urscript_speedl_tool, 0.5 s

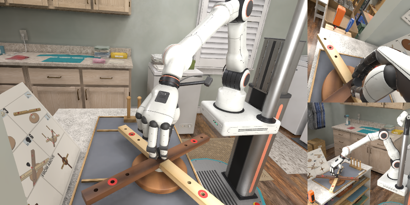R 47 348 462, 0 100 0, -39 0 -92, 22, tips 20 43 176, 35 83 178, 10 89 178, -14 59 81, -31 59 73. Camera 448, 2 39 92, 100 -6 0

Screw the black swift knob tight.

speedl(in_tool([0.000, 0.001, 0.000, 0.00, 0.00, 0.65]), a=5)
rq_move(242)
set_thumb([0.001, -0.002, 0.002])
set_index([0.000, 0.000, 0.000])
set_middle([-0.001, -0.002, -0.001])
set_ring([0.000, 0.002, -0.002])
set_little([0.000, 0.000, 0.000])
